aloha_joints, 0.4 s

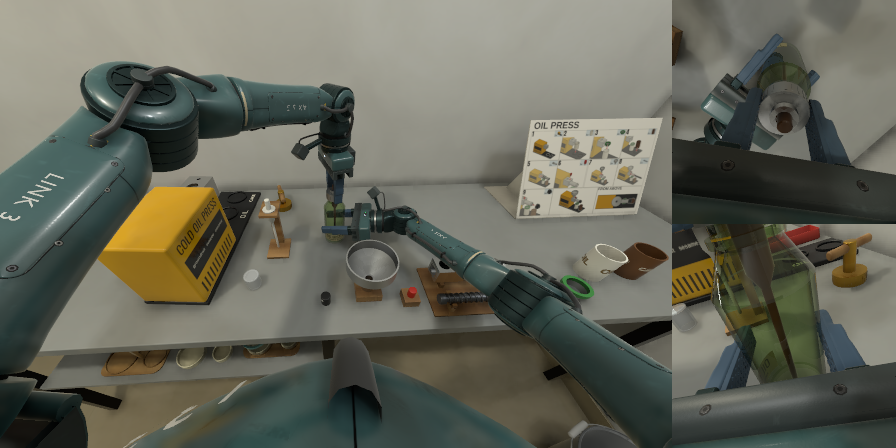R joints 54 14 -63 49 -41 52 -96, 586 53 61, 11 98 -17, 99 -12 0, 57. L joints 106 1 -120 49 -58 81 155, 584 35 161, 0 1 -100, 92 40 0, 41. Torso joints 377. Base. Head 3 43. Camera 111 5 491, 73 4 -68, 6 -100 0
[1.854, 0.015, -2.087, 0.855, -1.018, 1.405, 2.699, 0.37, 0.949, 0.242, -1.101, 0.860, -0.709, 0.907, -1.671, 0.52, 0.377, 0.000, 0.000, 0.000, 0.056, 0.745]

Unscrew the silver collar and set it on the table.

[1.851, 0.013, -2.086, 0.848, -1.019, 1.407, 2.695, 0.46, 0.943, 0.235, -1.104, 0.841, -0.715, 0.912, -1.685, 0.43, 0.376, 0.000, 0.000, 0.000, 0.056, 0.745]
